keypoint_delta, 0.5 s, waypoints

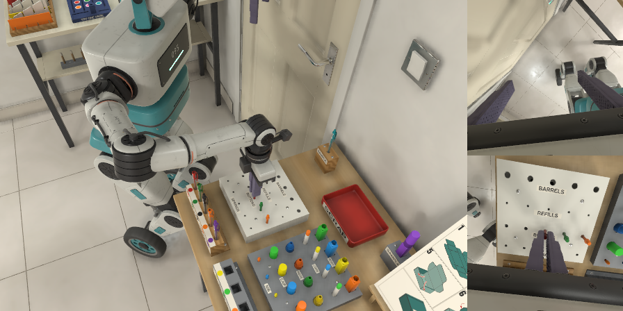R 62 945 622, 0 100 0, 38 0 -93, 6. L 87 703 1181, 0 100 0, -32 0 -95, 128. Base. Camera 988, 0 78 62, 100 0 0

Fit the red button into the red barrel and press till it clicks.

R484375503502499494497499505 B500500500
